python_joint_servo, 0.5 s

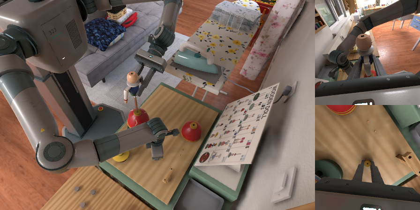R joints 71 33 -87 84 -105 81 -158, 659 -202 788, -1 0 -100, 50 -87 -1, 23. L joints 98 32 -102 111 135 -29 130, 516 -98 1092, -15 -85 -50, -98 17 0, 38. Torso joints 721. Base. Camera 802 -530 1664, -24 56 -80, 92 40 1
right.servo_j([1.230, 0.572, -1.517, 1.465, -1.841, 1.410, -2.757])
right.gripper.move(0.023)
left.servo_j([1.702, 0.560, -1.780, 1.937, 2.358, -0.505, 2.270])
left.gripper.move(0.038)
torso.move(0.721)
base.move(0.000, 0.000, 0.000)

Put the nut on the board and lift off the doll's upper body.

right.servo_j([1.229, 0.572, -1.518, 1.467, -1.842, 1.409, -2.756])
right.gripper.move(0.036)
left.servo_j([1.697, 0.584, -1.774, 1.946, 2.360, -0.518, 2.259])
left.gripper.move(0.029)
